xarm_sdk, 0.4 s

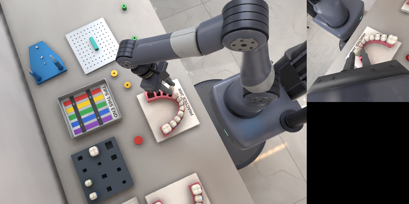R 332 -129 971, -45 41 -80, 67 74 0, 22. Base. Camera 512 128 1868, -11 -25 -96, -91 41 0
arm.set_servo_cartesian([331.8, -128.6, 971.3, 179.8, -37.2, 137.7])
arm.set_gripper_position(168)
base.move(0.0, 0.0, 0.0)

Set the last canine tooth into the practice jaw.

arm.set_servo_cartesian([331.0, -128.8, 946.9, 179.8, -37.2, 137.7])
arm.set_gripper_position(2)
base.move(-0.1, -0.1, 0.0)
